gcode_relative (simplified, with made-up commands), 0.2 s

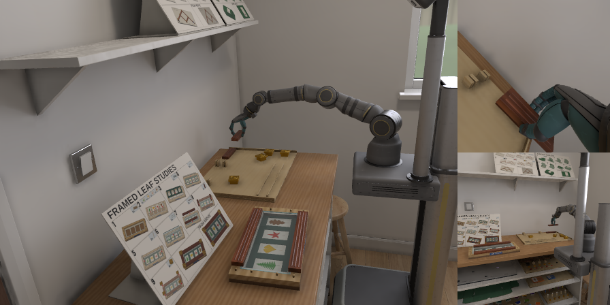R 725 -98 121, 7 0 -100, 100 -1 7, 28, tips 12 18 104, 17 59 105, 4 59 105. Base. Camera 175 1564 702, 32 -88 -36, -95 -32 -7

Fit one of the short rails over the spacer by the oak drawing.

G91 G1 X-0.4 Y-0.2 Z-0.2 A0.0 B0.0 C0.0 S13.7
